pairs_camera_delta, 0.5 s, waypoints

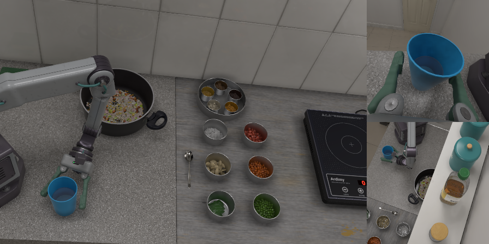R -340 219 1157, -31 91 -28, -95 -31 4, 100. Camera 1156, 16 -60 -79

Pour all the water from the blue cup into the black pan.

position x=-1 y=+3 z=+0 grip=-31
